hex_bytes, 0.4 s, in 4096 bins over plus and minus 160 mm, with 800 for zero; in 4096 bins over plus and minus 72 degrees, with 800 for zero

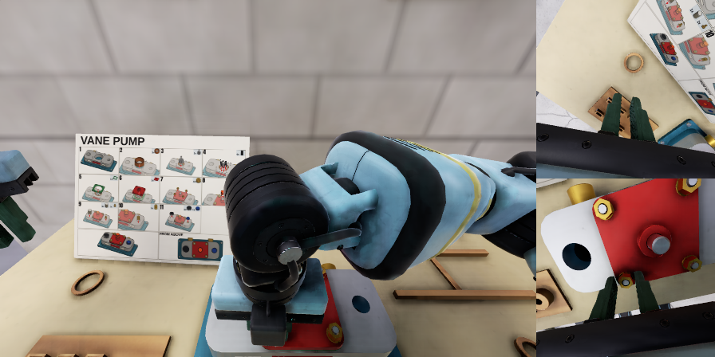R 2 307 119, 0 100 0, 100 0 -4, 26. L -386 222 206, 0 100 1, 87 0 50, 14. Base. Camera 408, 0 51 86, 100 0 0

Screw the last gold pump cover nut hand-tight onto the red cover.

7FE7FF7FB8027FE2E3C32800800800800800800DFC800800800
